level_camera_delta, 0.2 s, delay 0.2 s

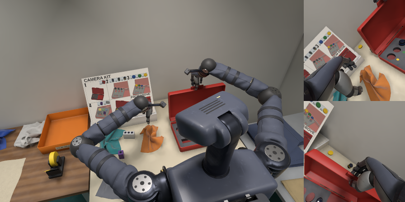R 211 703 945, 1 100 -2, -20 2 98, 14, tips 15 32 125, 21 62 125, 3 61 125, -13 62 121, -28 64 109. L -69 777 781, 0 100 0, -6 0 -100, 59, tips 15 -10 124, 24 -84 125, 6 -84 125, -10 -40 66, -22 -39 59. Base. Camera 977, -4 64 76, 100 7 0

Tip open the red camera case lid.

R502499490503500501499t500500500i500500500m501499500r500499500l500499500 L500500500500500500501t500500500i500500500m500500500r500500500l501500500 B500500500
